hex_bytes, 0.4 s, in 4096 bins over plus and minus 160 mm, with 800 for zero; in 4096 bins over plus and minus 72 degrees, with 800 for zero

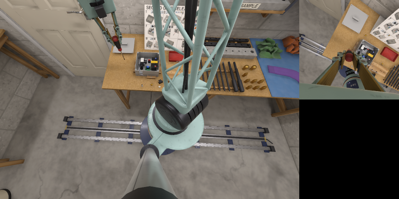R -192 444 536, 6 99 11, 95 -9 31, 28. Base. Head -45 69. Camera 1557, 0 93 36, 100 0 0

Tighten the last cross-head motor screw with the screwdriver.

7F482C84D893793761FFF800800800800800
